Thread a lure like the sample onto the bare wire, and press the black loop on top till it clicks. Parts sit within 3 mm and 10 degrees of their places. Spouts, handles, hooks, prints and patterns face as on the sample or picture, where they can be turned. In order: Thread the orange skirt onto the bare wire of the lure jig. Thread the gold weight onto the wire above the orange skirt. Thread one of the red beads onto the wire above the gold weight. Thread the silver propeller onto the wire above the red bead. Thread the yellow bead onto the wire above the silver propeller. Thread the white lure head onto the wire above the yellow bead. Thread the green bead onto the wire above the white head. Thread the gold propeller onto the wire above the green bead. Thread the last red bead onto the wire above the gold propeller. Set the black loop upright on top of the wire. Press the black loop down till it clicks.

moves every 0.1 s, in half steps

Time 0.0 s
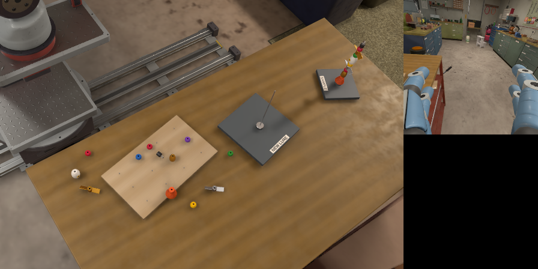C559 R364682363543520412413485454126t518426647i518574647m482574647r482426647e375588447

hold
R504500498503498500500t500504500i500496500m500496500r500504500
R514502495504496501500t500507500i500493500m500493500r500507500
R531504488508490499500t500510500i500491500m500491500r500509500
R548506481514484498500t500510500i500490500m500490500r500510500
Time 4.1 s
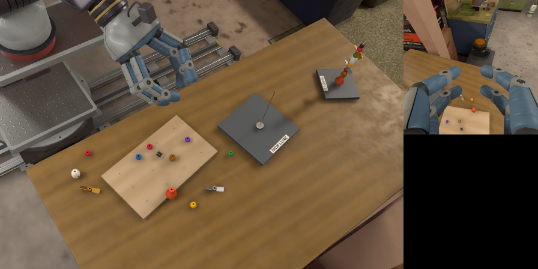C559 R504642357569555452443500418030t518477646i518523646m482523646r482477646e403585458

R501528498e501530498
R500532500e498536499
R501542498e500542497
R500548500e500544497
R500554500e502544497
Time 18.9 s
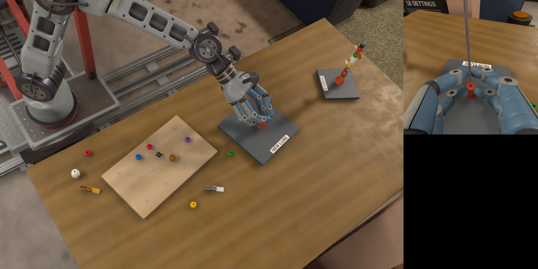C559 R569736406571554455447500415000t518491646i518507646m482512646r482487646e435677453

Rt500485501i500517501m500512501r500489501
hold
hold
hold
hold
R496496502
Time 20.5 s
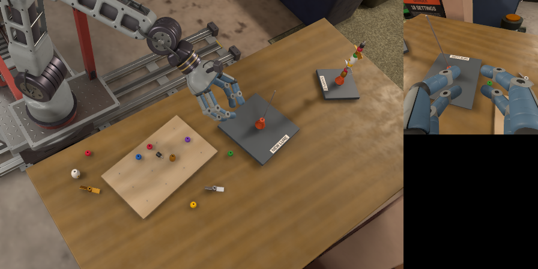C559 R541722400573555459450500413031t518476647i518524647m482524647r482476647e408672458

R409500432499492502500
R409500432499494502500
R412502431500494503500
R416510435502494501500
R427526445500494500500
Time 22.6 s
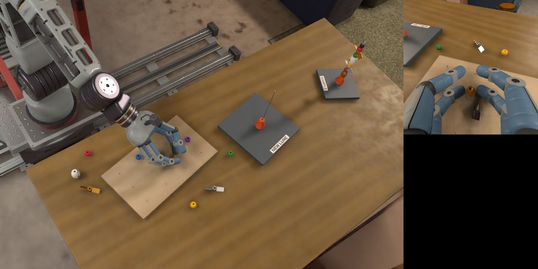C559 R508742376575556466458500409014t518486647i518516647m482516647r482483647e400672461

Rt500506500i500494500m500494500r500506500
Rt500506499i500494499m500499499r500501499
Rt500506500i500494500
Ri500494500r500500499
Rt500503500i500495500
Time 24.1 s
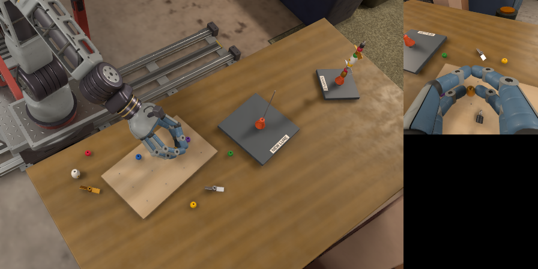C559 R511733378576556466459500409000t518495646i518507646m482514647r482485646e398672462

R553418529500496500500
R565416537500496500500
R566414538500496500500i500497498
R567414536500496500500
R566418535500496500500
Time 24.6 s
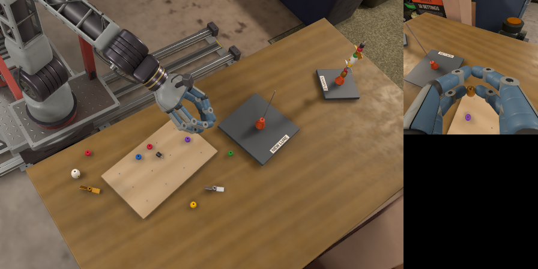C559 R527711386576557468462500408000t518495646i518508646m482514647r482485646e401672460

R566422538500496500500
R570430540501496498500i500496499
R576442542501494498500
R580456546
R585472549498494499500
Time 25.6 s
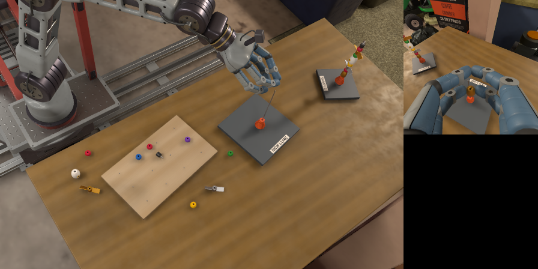C559 R563696406579556474469500405000t518495646i518508646m482514647r482485646e425675452

R516502509
hold
hold
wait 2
R504500498
R508500496
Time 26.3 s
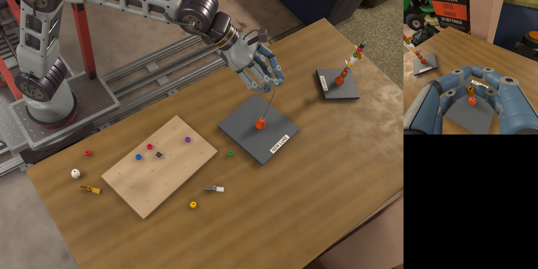C559 R565696407579556475469500405000t518495646i518508646m482514647r482485646e427675452

R511500495
R511500495
R512502497
R511500495
R511500495
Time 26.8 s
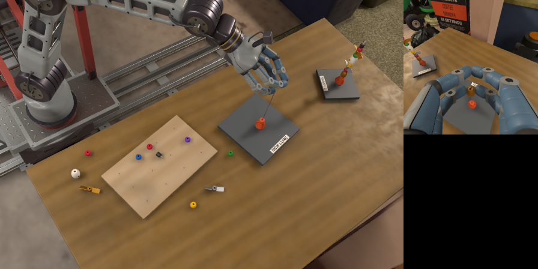C559 R568696406579556475469500405000t518495646i518508646m482514647r482485646e430676451

R511500495
R510504497
R507504497
R504508498
R503510500
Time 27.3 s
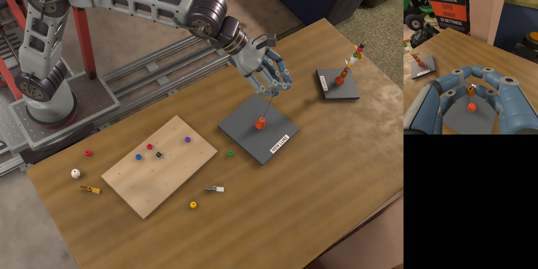C559 R570697405579556475469500405000t518495646i518508646m482514647r482485646e432677450

R500510500
R500510500
hold
hold
hold
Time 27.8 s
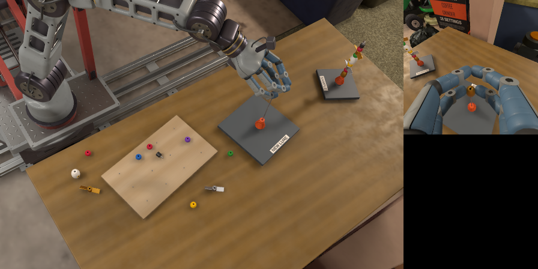C559 R570699405579556475469500405000t518495646i518508646m482514647r482485646e432677450

hold
R500510500
R500526500
R500550500
R500570500
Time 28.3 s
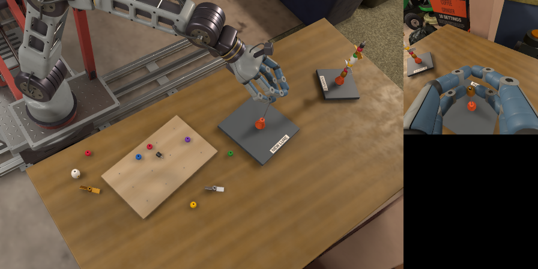C559 R570706405579556475469500405000t518495646i518508646m482514647r482485646e431676450

R500590500
R498600499
R498596499
R497586500
R499562502
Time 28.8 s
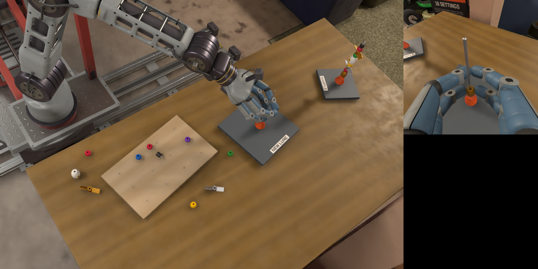C559 R570728405579556475469500405000t518495646i518508646m482514647r482485646e432677450

R500540500
R500518500
hold
hold
hold
Rt500500499i500498499m500496498r500504499
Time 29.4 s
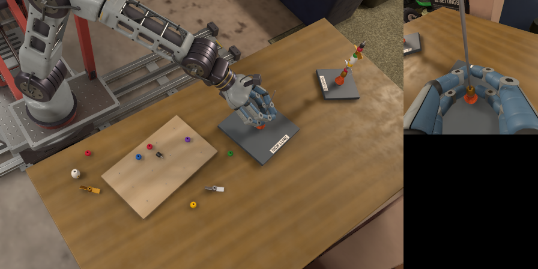C559 R570732405579556475469500405000t518495646i518508646m482513647r482485646e433677450

Rt500492500i500506500m500502499r500499500
Rt500484500i500514500m500508500r500494500
Rt500483500i500516500m500509500r500492500
Rt500489500m500508500r500493500
Rt500496500i500505500m500504500
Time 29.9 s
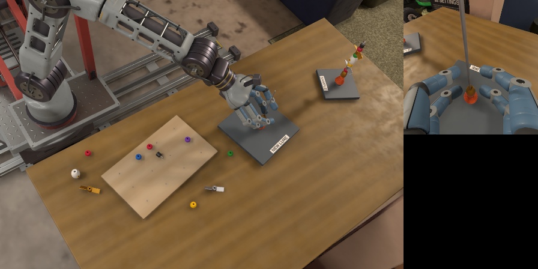C559 R570732405579556475469500405030t518476646i518523646m482522646r482477646e433677450

hold
hold
R494494501
R488486503
R470472508
R449458515
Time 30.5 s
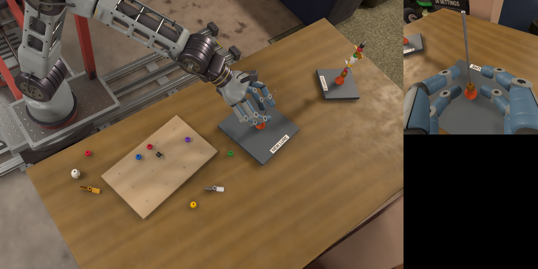C559 R567729406579556475469500405031t518476646i518523646m482523646r482476646e430676451

R424452509500496500500
R406464494500490500500
R397480475499484502500
R395492464499480502500
R396498459499476502500
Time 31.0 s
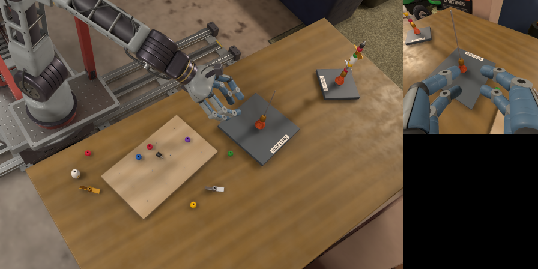C559 R542722403581556484480500402031t518476646i518523646m482523646r482476646e410672456

R393500457500476500500
R391498456500474500500
R390498455500474500500
R388498454499474502500
R388500454500476503500
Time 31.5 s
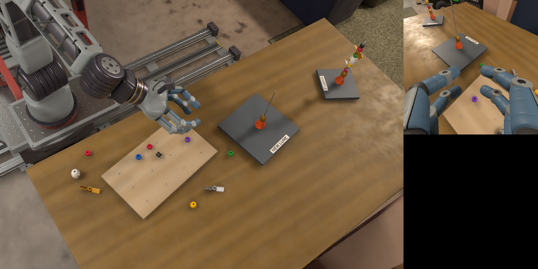C559 R514721393583556501502499400031t518476646i518523646m482523646r482476646e400672461

R394508456500476503500
R408528460500478503500
R426548469499482502500
R448568480499488502500
R468572487500492503500
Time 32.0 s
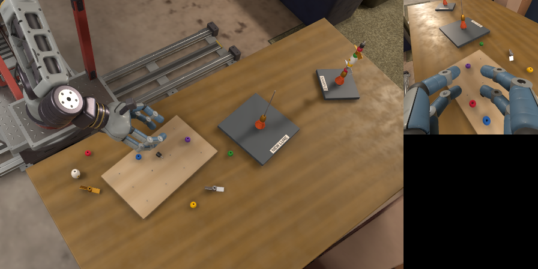C559 R494731386581557514517499401031t518476646i518523646m482523646r482476646e401672459

R481560492
R491538496
hold
hold
R501500498
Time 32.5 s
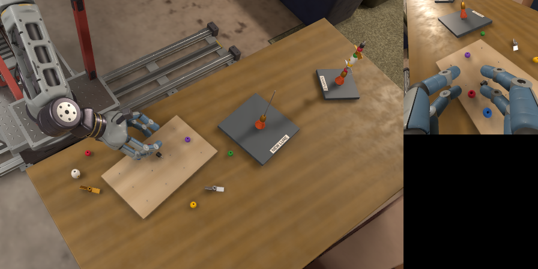C559 R492738385580557515518500402031t518476646i518523646m482523646r482476646e403672456

hold
hold
hold
R500510500t500502500i500498500m500498500r500503500
R500520500t500504500i500496500m500496500r500505500
R498526499t500504500
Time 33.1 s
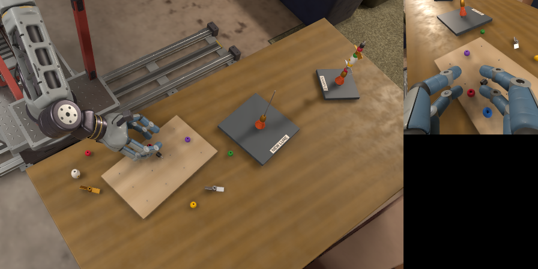C559 R493741385580558515518500402026t518479646i518521646m482521646r482479647e403672456

R497524500t500504500i500496500m500496500r500505500
R497516500t500504500i500496500m500496500r500505500
R500506500t500504500m500496500r500505500
Rt500504500i500496500m500496500r500505500
Rt500504500i500496500m500496500r500505500
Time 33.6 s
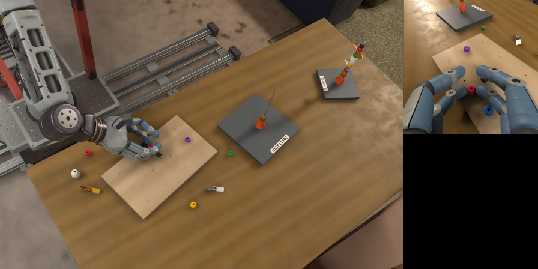C559 R492743385580558515518500402016t518485646i518516646m482516646r482486647e404672454

Rt500504500m500496500r500505500
Rt500504500i500496500m500501500r500501500
Rt500504501i500496501m500501500
Rt500504500r500500499
Rt500505500i500495500
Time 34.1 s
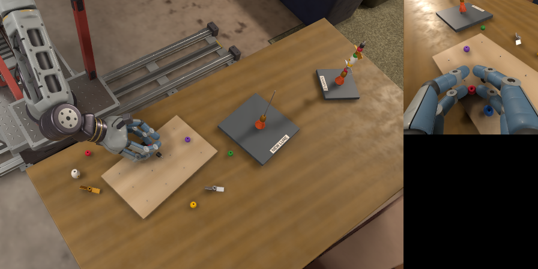C559 R492743385580558515518500402003t518492647i518511647m482516647r482487647e403672455

Rt500505500i500494500
Ri500494500
Rt500502499i500496498m500495499r500504499
Rt500502498i500496497m500494498r500505498
Ri500496497r500505498
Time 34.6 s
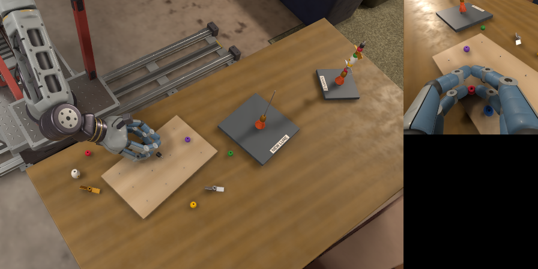C559 R492743385580558515518500402000t518494646i518507646m482515647r482488646e403672455

Rt500504498i500494498m500493498r500507498
hold
R500494500t500504499
R500482500i500495498m500494498r500506498
R508462503
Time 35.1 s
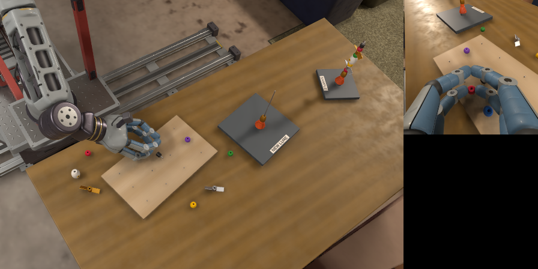C559 R492742385580558515518500402000t518494647i518507647m482514647r482488647e403672455

R521440508500504500500
R545428516500508500500
R567420524500514500500
R583422528500516500500t500503498
R587420530498518499500
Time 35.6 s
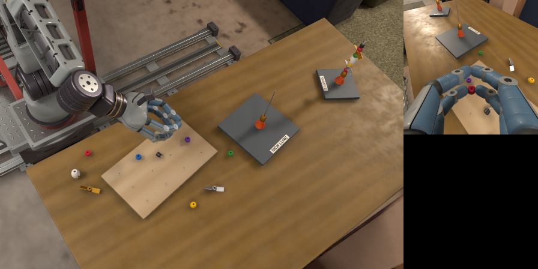C559 R507723389581558507509500400000t518494646i518507647m482514647r482488647e401672460

R587422530501518498500
R587420530501518498500i500496498
R588424529500516500500
R588424532498516499500t500503499
R591432531501518498500
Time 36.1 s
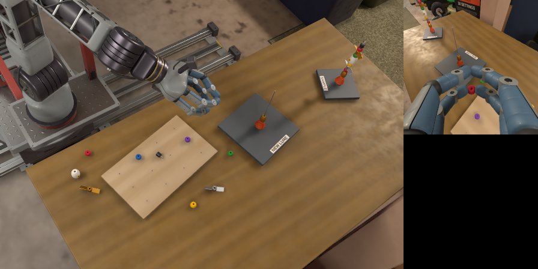C559 R527705395581558496495499400000t518494646i518507647m482514647r482488647e403672458

R594444534501520498500
R599462534500520500500
R603474538500520500500
R605488536501520498500
R599498534501520498500
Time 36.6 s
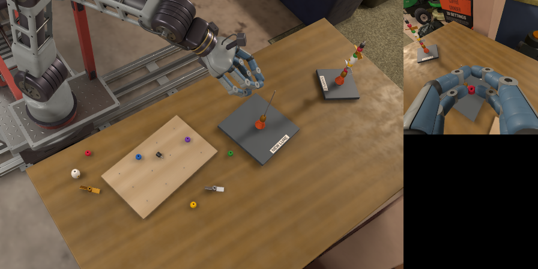C559 R555695404579558481476500403000t518494646i518507647m482514647r482488647e417673453

R580504526500516497500
R556504518498512499500t500502498i500496498
R530502509
hold
R501502498501502498500
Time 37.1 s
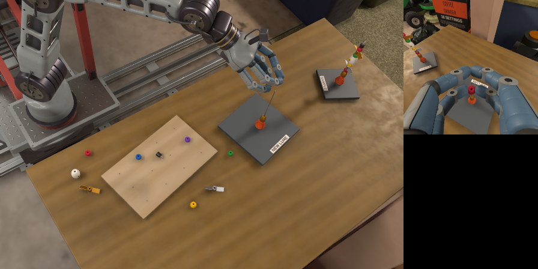C559 R565696407578557475470499405000t518494646i518507646m482514647r482488647e427675452

Rt500503499
R500500500
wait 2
R503502500
R507502497
R510502497t500502499
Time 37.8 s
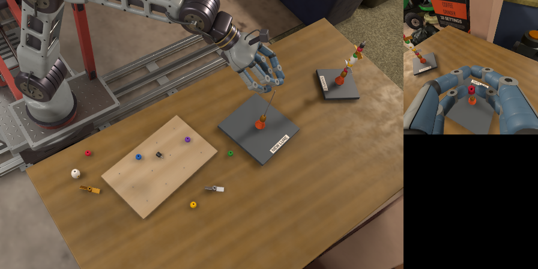C559 R565696407578557474469500405000t518494646i518507646m482514647r482488647e428675452

R510500497
R510500497
R512500497i500497499
R512500497
R510502497
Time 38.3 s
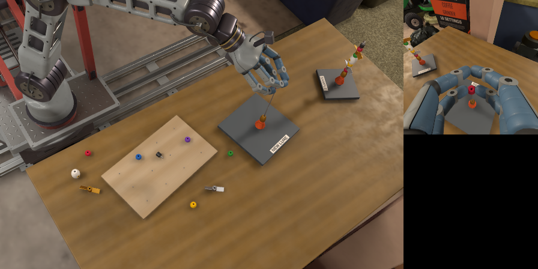C559 R568696406578557474469500405000t518494646i518507646m482514647r482488647e431676451

R507502497
R507506497
R504508498
R503510500
R500510500
